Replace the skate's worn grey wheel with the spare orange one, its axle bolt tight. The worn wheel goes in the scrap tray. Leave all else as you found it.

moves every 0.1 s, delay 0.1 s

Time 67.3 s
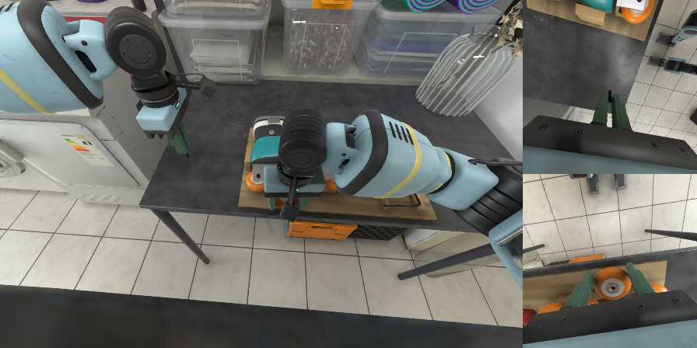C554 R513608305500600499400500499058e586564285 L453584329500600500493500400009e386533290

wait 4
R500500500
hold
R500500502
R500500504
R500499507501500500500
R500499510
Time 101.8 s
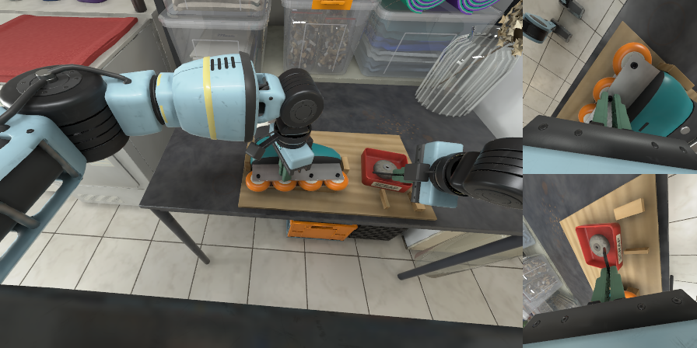C554 R577595320502585553487553416004e635554242 L511602323500600500475500597009e437541304

R486488509480503503500 L500500500500557500500e500499500
R486488508480503502500 L500500500500557500500
R486487508480504502500 L500500500500557499500
R486487507482504502500 L500500500500557499500e500498500
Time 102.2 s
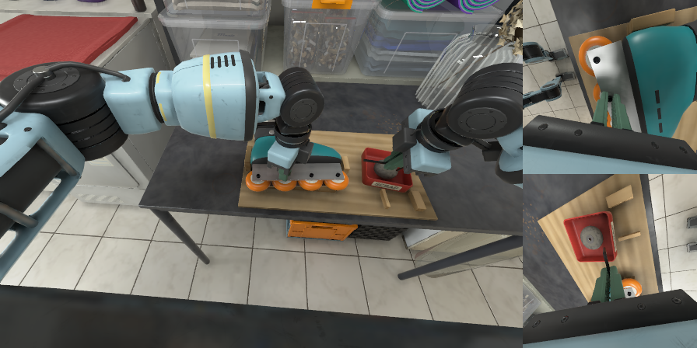C554 R570590323500597525481524405004e625553259 L511601323500600500557500582009e437540304

R488490506485503502500 L500500500500557499500
R491492505489502502500e485491518 L500500500501557500500
R494495503492501501500e490490512 L500500500501558500500
R497496501495501500500e494493507 L500500500500558499500
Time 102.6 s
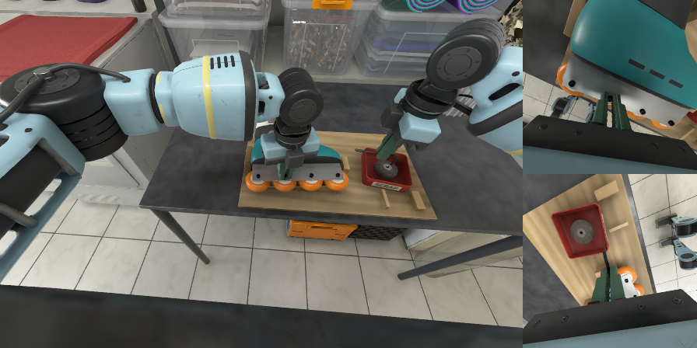C554 R565585326497600502476501403004e616550270 L511601323500600500599500511009e437540304

R499498501498500500500e497498503 L500500500500557499500
L500500500500557500500
L500500500500557500500
L500500500500548499500e499498500
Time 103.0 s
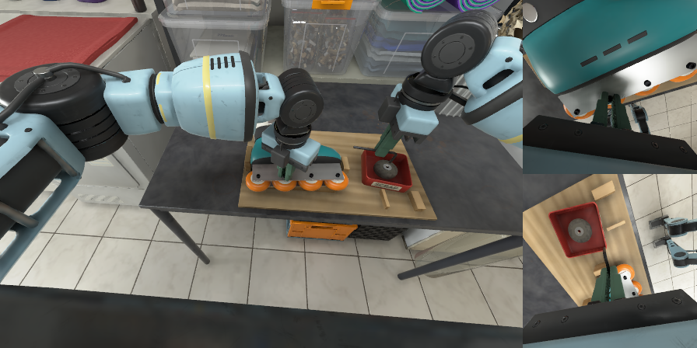C554 R564584326497600497476496403004e615549272 L511602323500600500573500432009e437541304

L500500500500526499500
L500500500500508500500
hold
hold
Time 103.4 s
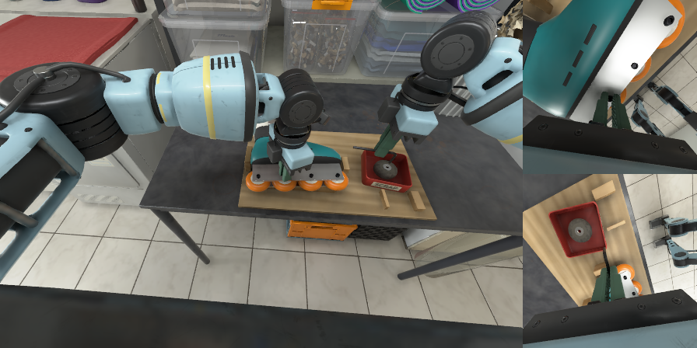C554 R564584326497600497476497403004e615549272 L511602323500600500536500407009e437540304

L500500500500500500511
hold
hold
hold
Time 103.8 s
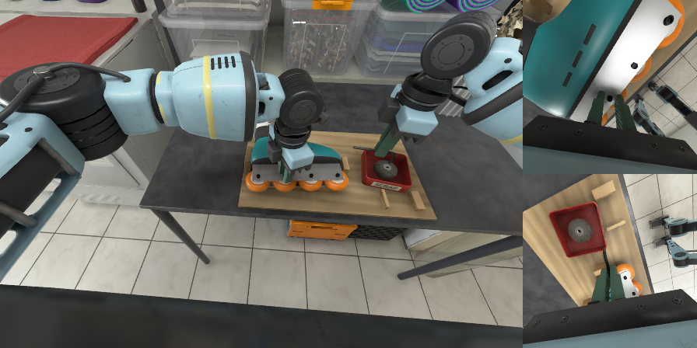C554 R564584326497600497476497403004e615549272 L511602323500600500536500407020e437540304

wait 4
L499496500
L498491500500499500500
L492484500500494500500
L485481499500486500500
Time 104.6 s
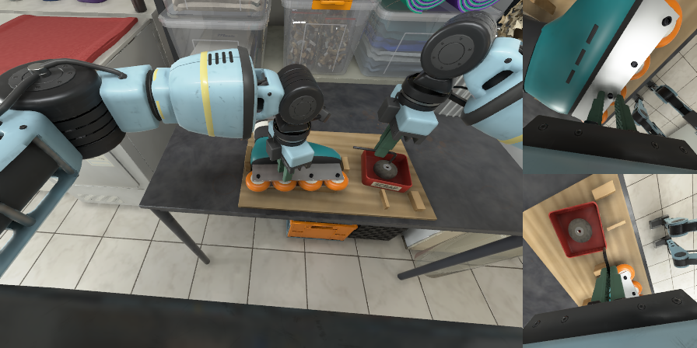C554 R564584326497600497476497403004e615549272 L511599323500600500538500407020e436539304

L479485498500474500500
L476491497500463500500e475492499
L478496497499454500500e479495499
L480499496499449500500e480496498
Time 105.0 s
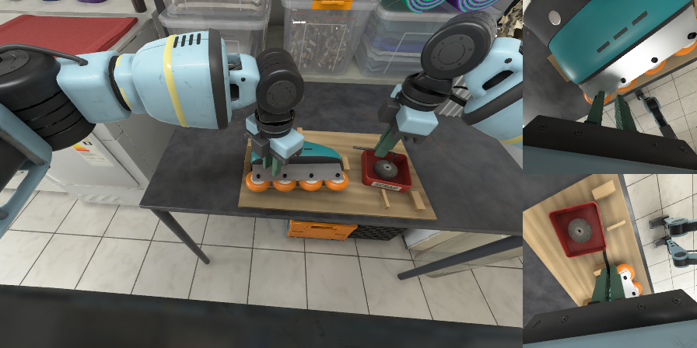C554 R564584326497600497476496403004e615549272 L501593322500600501574500432020e427536304

R500500500 L481501496499448501500
L482500496500448501500
L482501496500447501500
R499500500 L482500496499447500500e483499497
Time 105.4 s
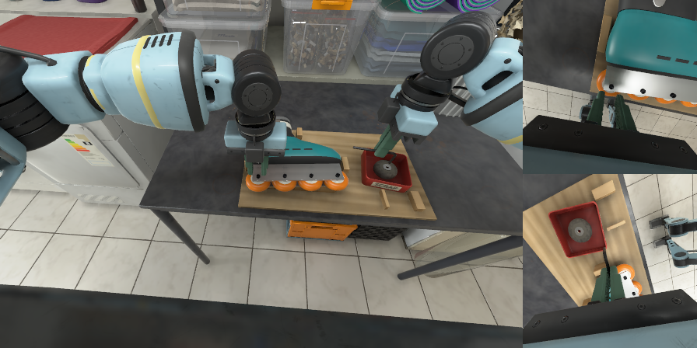C554 R564584326497600497476497403004e615549272 L494594321500600500600500494020e419535303

R494500500500502500500 L481500496499447500500e481497496
R486501500500505500500 L481500496500447501500e481495495
R474501501500508500500e489492511 L481500496500447501500e483497495
R464502502500511500500e483491516 L482501496499447500500e482499495
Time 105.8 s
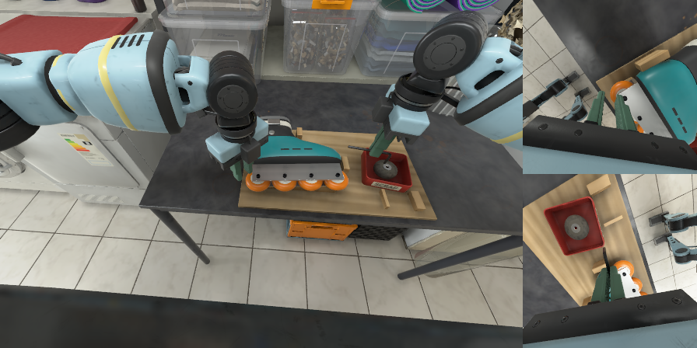C554 R561584326497600497473497404004e613549273 L486594319500600500574500567020e411534301

R456502503500514500500e476496520 L481502496499447500500e482500493
R452501503500515501500 L481500496500447501500e483499494
R451502502500515501500 L482500496500447501500e482497493
R452502503500515501500 L482500496499447500500e483499493
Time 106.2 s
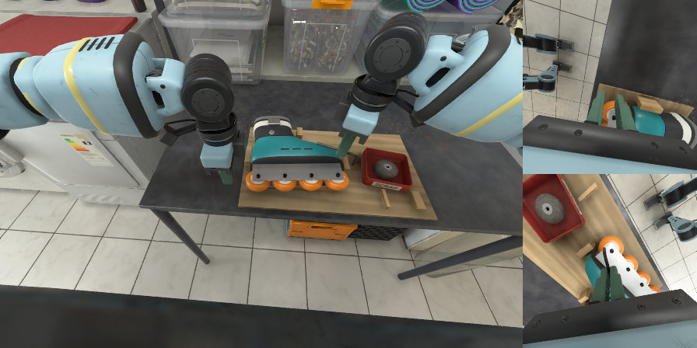C554 R541585328496600498452497412004e603547281 L477594317500600500494500600020e403533298

R452502503500515500500 L482500496499447500500e484499493
R452503502500515500500 L481501496500447500500e483500492
R454502502500515500500 L482500496500449501500e484499492
R458504502500513501500 L484501496499454501500e487499493
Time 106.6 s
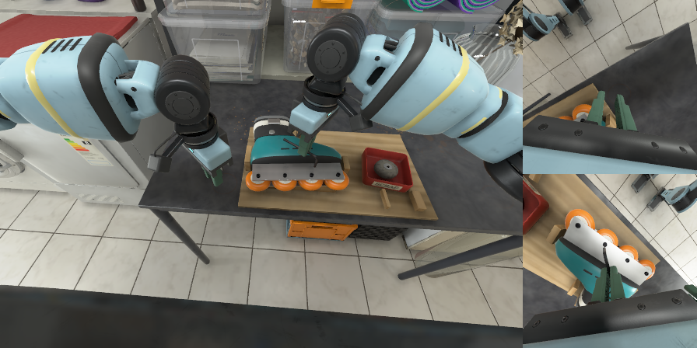C554 R520586329496600499434497425004e588547289 L469593315500600501425500566020e396532295

R467506502500510501500 L488501497499465500500
R478508501500507500500 L492500498500477500500
R489508501501504500500 L497500499500488500500
R497506501
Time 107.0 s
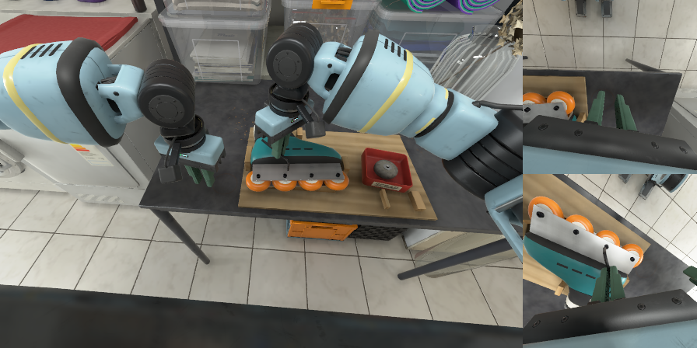C554 R507589330496600499424497435004e576548292 L465594314500600500403500525020e391533292

L500500500
hold
hold
hold
R500501500
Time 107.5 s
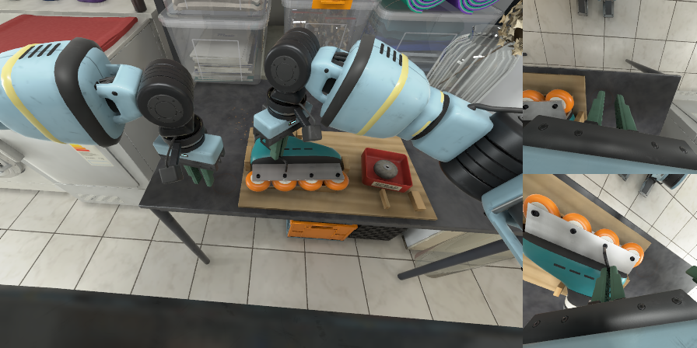C554 R507590330496600500423497436004e575549292 L464594314500600500403500524020e390533292

hold
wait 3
R500501500
R500502500500500501500
R500504500
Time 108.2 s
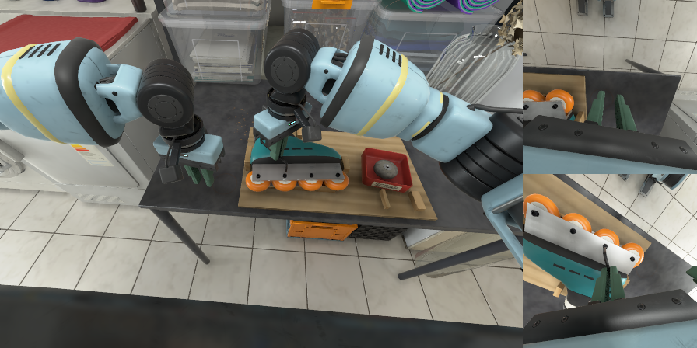C554 R507590330496600500423497436004e575549292 L464594314500600500403500524020e390533292

R500505500500500501500
R500506500500500501500
R500505500
R500505500
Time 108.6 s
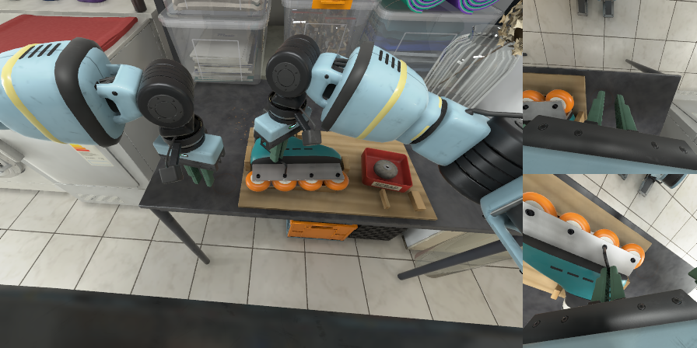C554 R507592330494600500424496436004e576551292 L464594314500600500403500524020e390533292

R500505500
R500504500
R500502500
R500501500
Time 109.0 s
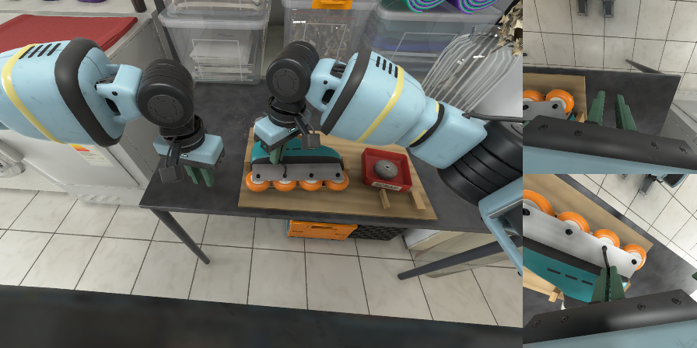C554 R507595330494600500424496436004e576552292 L464594314500600500403500524020e390533292

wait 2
R502501501500508501500
R504501503500516501500
R506501504500523500500
R508501504500528500500
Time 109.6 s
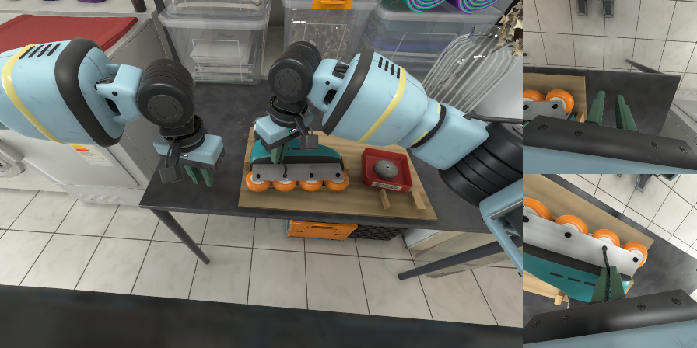C554 R508595330494600501417495445004e576553292 L464594314500600500403500524020e390533292

R509501503500531500500e507501498
R509501502500532500500e507500498
R509501501500533500500e507502498
R510501500499533501500e508505497
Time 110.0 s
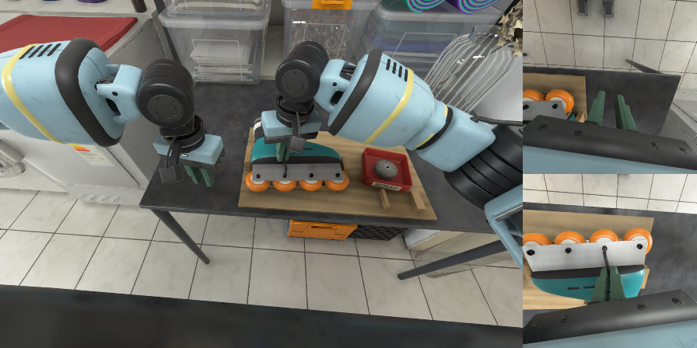C554 R511595332495600503401495486004e579553291 L464594314500600500403500524020e390533292

R510501499499533501500e507505497
R509501497500532500500e507504497
R509501496500532500500e507504497
R508501495500532500500
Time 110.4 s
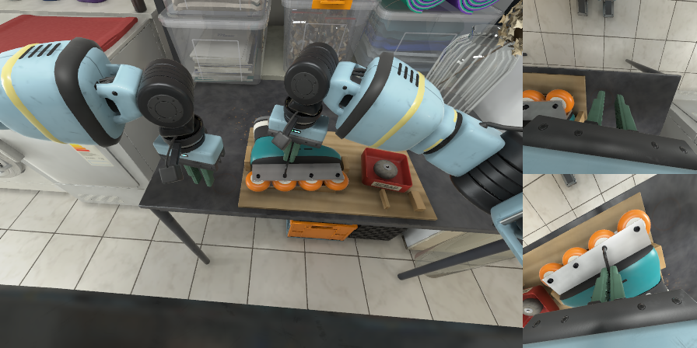C554 R516595331497600505406495534004e582555290 L464594314500600500403500524020e390533292

R507501494499532500500
R506501494499530500500
R505501494500527500500
R504500494500524500500e505497499
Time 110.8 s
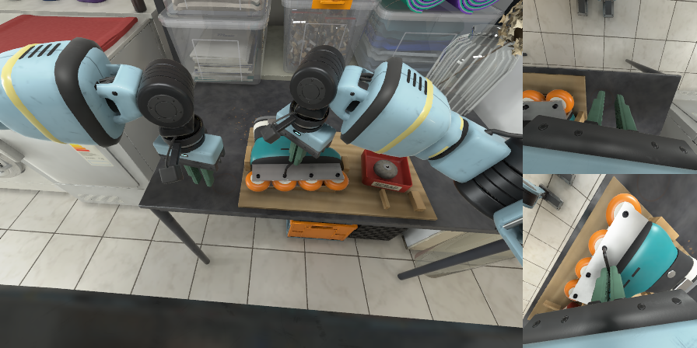C554 R519595329500600506432495573004e584557288 L464594314500600500403500524020e390533292

R503501495500521501500e507490500
R502501495499517501500e505493500
R501501496499514500500
R501500496500512500500
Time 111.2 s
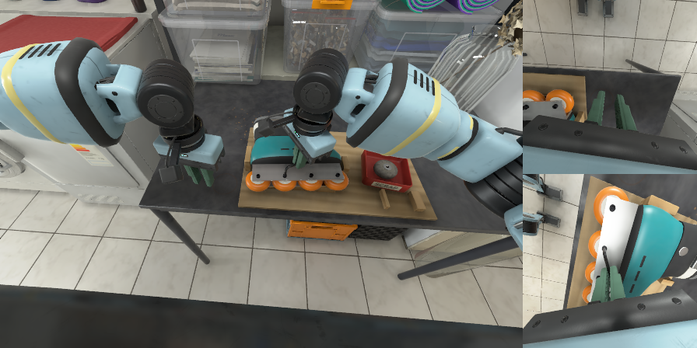C554 R521595327501600506459495591004e586555288 L464594314500600500403500524020e390533292

R500500498500507500500
R500501499
hold
hold
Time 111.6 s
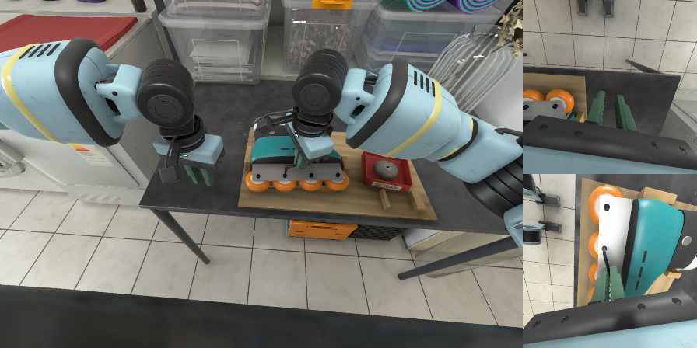C554 R521595326503600506469495595004e586555288 L464594314500600500403500524020e390533292

R500501498500505500500
R501501497500509500500
R500501498499507501500
R500501499
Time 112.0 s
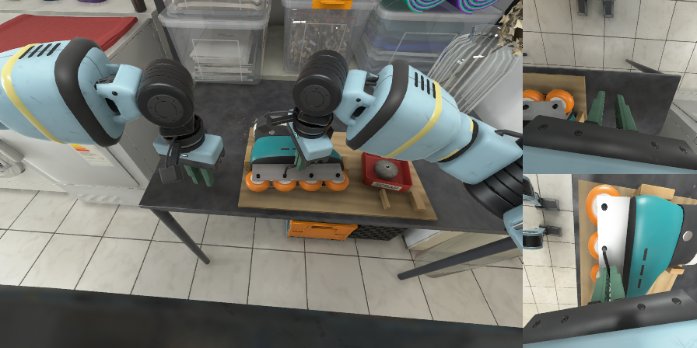C554 R521595325503600506475495597004e587556288 L464594314500600500403500524020e390533292

R500500499500502500500
hold
hold
R501501498500505501500
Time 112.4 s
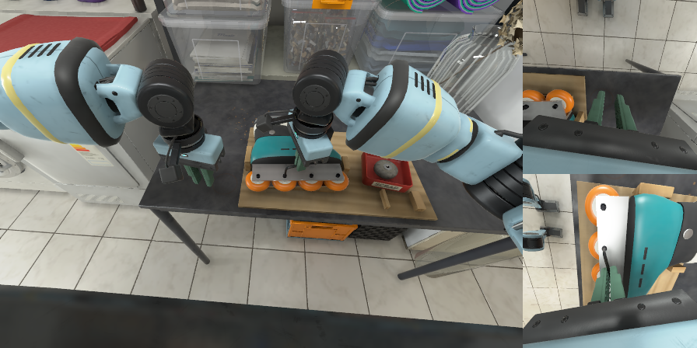C554 R521595325503600506477495597004e586556288 L464594314500600500403500524020e390533292

R501501497500509501500
R501501498499508500500
hold
hold
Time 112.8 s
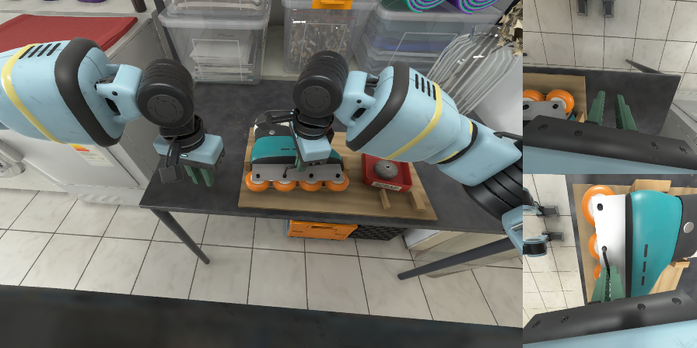C554 R521595324503600506485495599004e587557288 L464594314500600500403500524020e390533292

R501500498500506500500
R501500497500510500500
R501500497500508501500
hold
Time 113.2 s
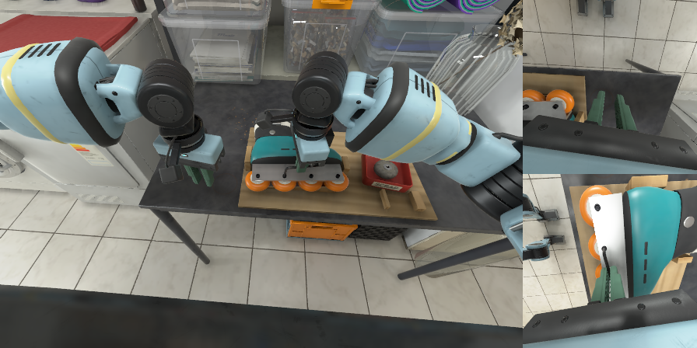C554 R521595324504600506492495600004e586557288 L464594314500600500403500524020e390533292

hold
hold
R501500498499506500500
R501500497499510500500
R502500498500509500500
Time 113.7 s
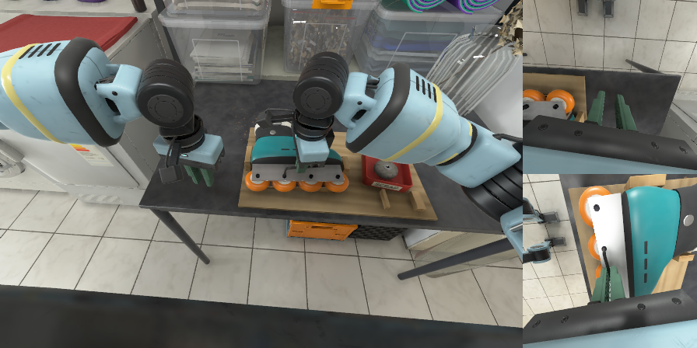C554 R521595323503600506494495600004e587557287 L464594314500600500403500524020e390533292

R502501499
hold
hold
R502500498499506500500
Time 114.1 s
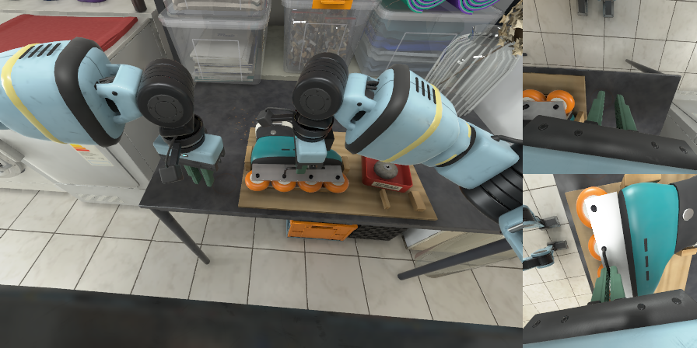C554 R521595323504600505502494600004e586558287 L464594314500600500403500524020e391533292

R502500497499511500500
Re501498500
hold
hold
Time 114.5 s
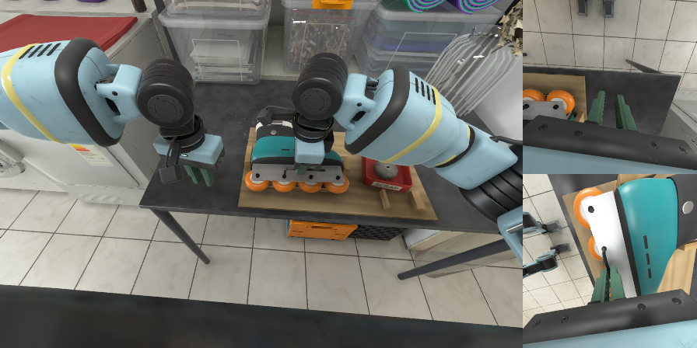C554 R521595322504600505509495599004e586558287 L464594314500600500403500524020e391533292

hold
R502500501500497500500
R501500502500492500500
R501500503500489499500
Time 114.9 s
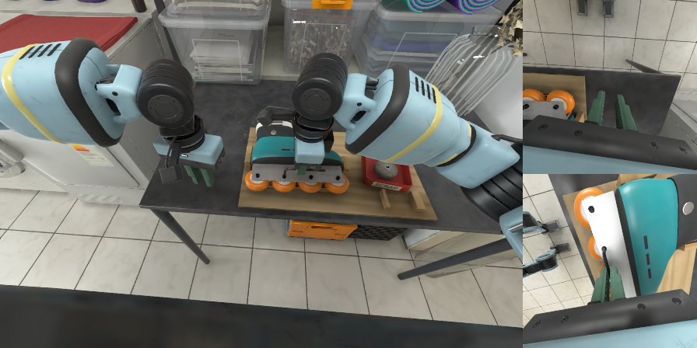C554 R521595322504600505508495600004e587558287 L464594314500600500403500524020e391533292

R501500504501489499500
R501500503501493499500
hold
hold
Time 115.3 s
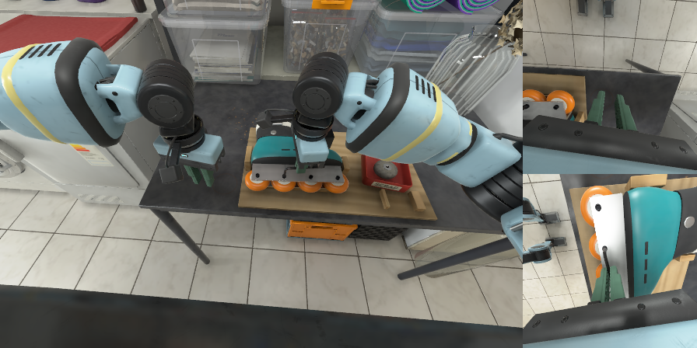C554 R521595323503600505494495600004e587557288 L464594314500600500403500524020e390533292

R501500500500500500500
R501499500
R500498500
R500496500
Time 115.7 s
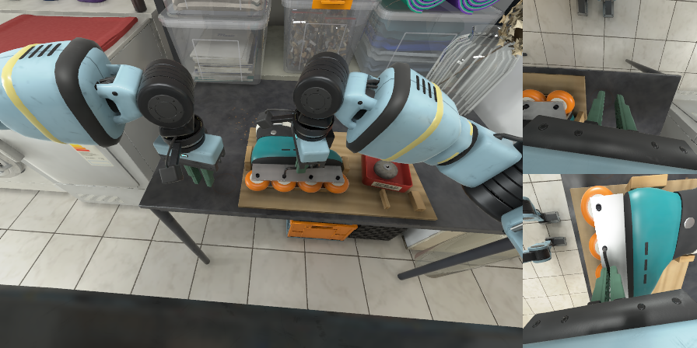C554 R521595323503600505493495600004e587557287 L464594314500600500403500524020e390533292

R500495500
R500496500
hold
hold
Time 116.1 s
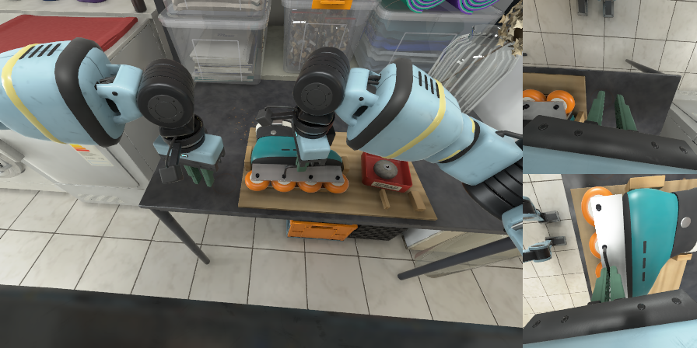C554 R521593323504600505493495600004e586556288 L464594314500600500403500524020e390533292

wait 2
R501496499500499500500e502494501 L500498498500500500516
R502493499500497500500e504489501 L500495496500500500531
R505491499500491500500e507488500 L500490493
R509491497499484499500e511487498 L500487491500500500533
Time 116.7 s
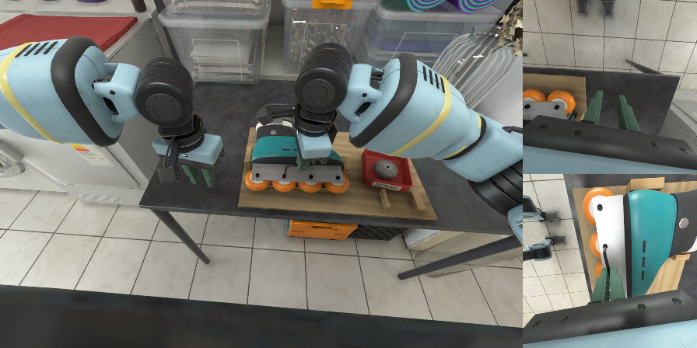C554 R521592323503600505492495600004e587554288 L464593313500600500403500524027e390532292

R514494496499477499500e516490495 L500484488
R518496495499471499500e518494493 L499480487500500500518
R520499494499467499500e520497491 L499479486
R519499494499467499500 L500480486
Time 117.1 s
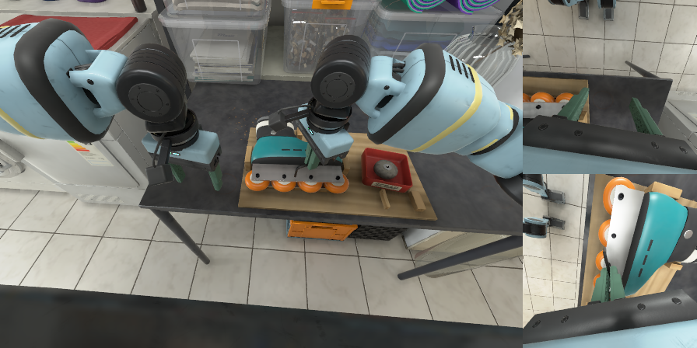C554 R527589321503600505459496591004e593550286 L464586308500600500403500524080e389529291

R519499495499467499500 L500482487
R519499495499467500500 L500485489
R520499494499466500500 L500490492
R520500494499466499500 L500494496
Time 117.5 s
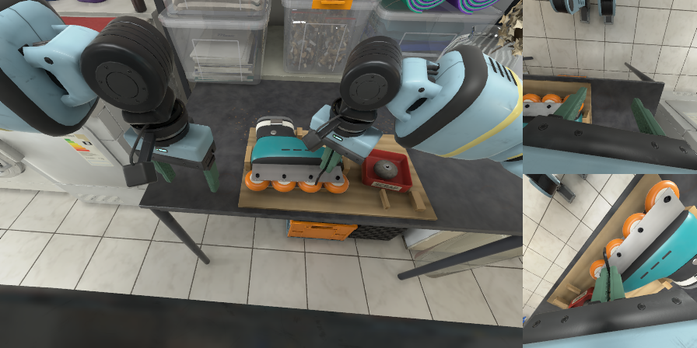C554 R535588319501600505421498561004e602549282 L464578303500600500403500524081e388525289

R520500495499467498500 L499497498
R519499495499467499500e516495489
R519499494499467499500e517494488 L500500500
R520499494499467499500
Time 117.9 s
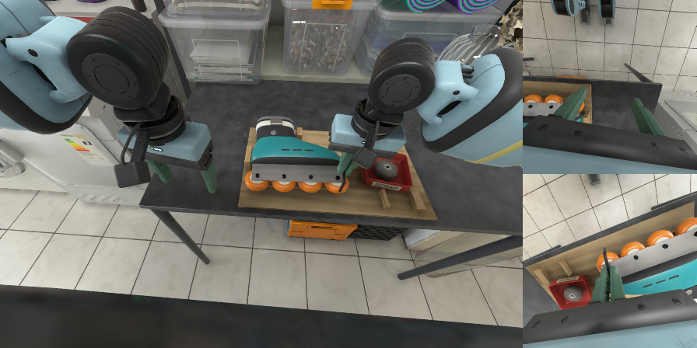C554 R543588317500600503402499521004e609548277 L464577301500600500403500524081e387524289

R520499494499466499500
R520499494499466499500
R520500494500466499500
R520500495500467499500
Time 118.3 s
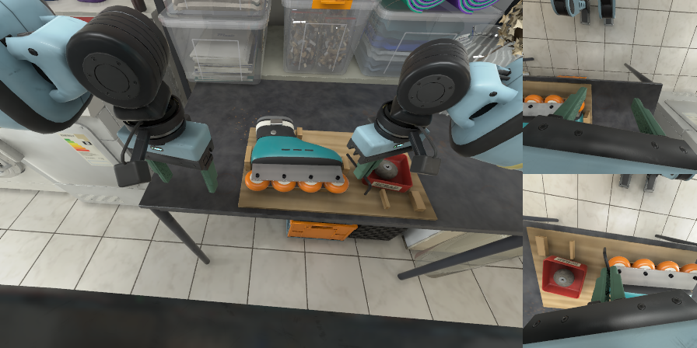C554 R553588314500600501406500465004e616547271 L464577301500600500403500524081e387524289

R521502496503469497500
R521506496508472495500
R523511497515477493500e522499473
R525515499521481491500e526499466
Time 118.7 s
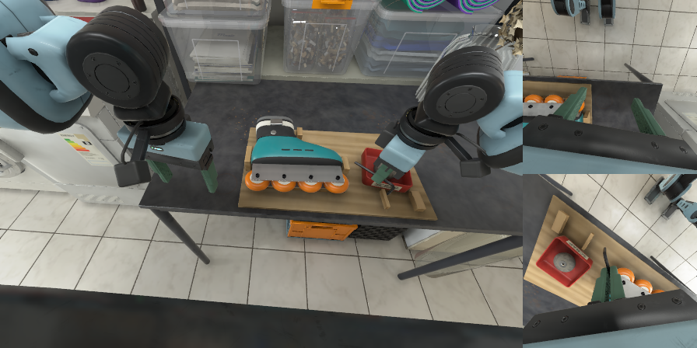C554 R560588312502600505429504430004e622547264 L464577301500600500403500524081e387524289

R525517500526482491500
R524517500527483491500
R523515499528483491500
R522515499528484491500
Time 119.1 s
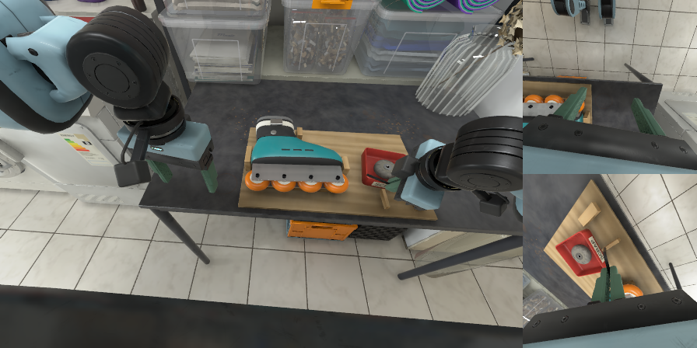C554 R573596312509590543457542420004e633548248 L464577301500600500403500524081e387524289

R520513499526485492500
R519512499523486493500
R517511498521487493500 L500500500
R515510498520489494500
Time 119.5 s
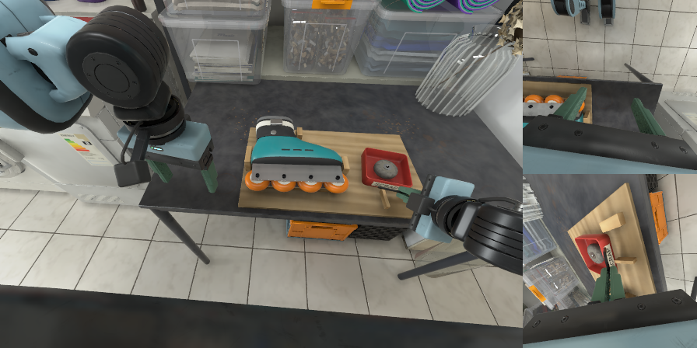C554 R582602311506566575482574436004e640549227 L464577302500600500403500524081e387524289

R514510498518490495500
R512512497515491495500
R510513498512492496500
R506513499508495497500
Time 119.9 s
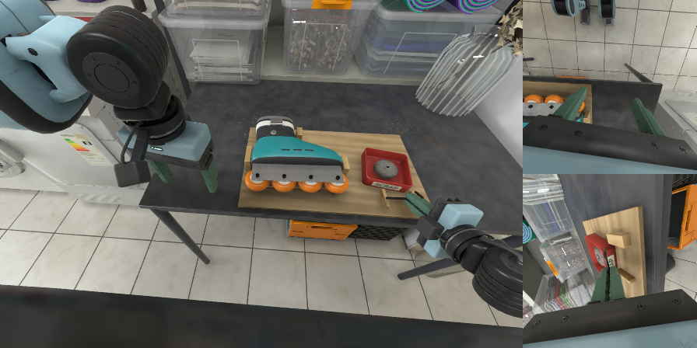C554 R588607310498544590498590456004e641547217 L464576301500600500403500524081e387524289

R502512499
R500510500
R500508500
R500505501
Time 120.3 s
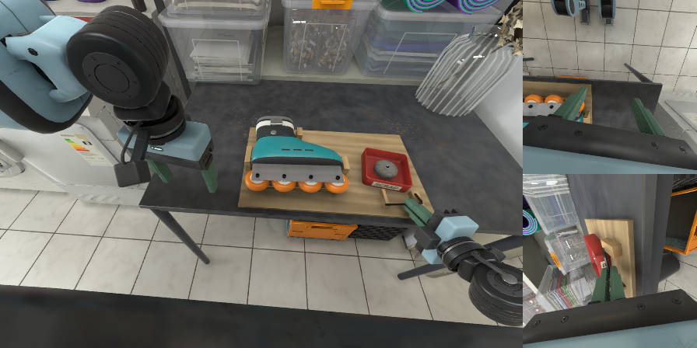C554 R589612310495537593503593463004e641549217 L464576301500600500403500524081e388524289

R500502501500500501510
R500501500500500501508
hold
hold
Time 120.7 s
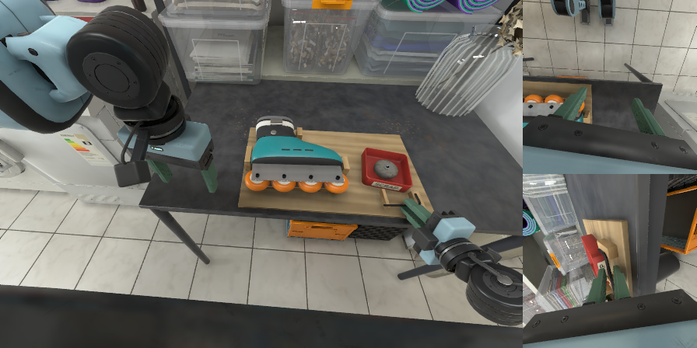C554 R589613310494537593502593463012e641550217 L464577301500600500403500524081e388524289

R500499500500500500506
R501498497
R501497493500500500516
R502494486
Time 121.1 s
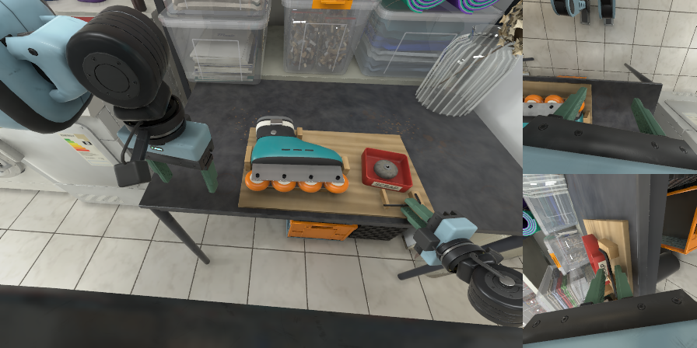C554 R589612309494537593502593463018e641549217 L464577301500600500403500524081e388524289

R505493478498500500516
R510486480
R515482486500500500507
R519479493
